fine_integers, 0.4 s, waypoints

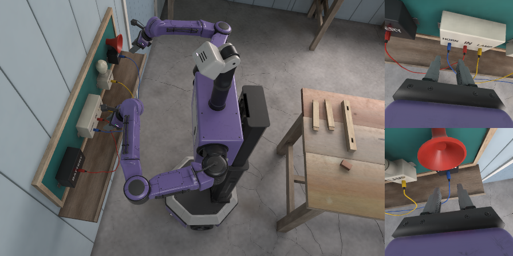R 424 -511 225, 59 -11 -80, -19 -98 -1, 40. L 509 -38 225, 59 -12 -80, -20 -98 0, 40. Base. Camera 249 661 1417, -9 -49 -87, -100 4 8
42364,-51073,22493,29145,-2779,9819,4014,50911,-3793,22544,29069,-2918,9781,3961,0,0,0

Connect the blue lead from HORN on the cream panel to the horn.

41266,-50822,23681,29284,-2716,9485,4014,49871,-3607,23762,29262,-2716,9637,3961,-2,0,-1
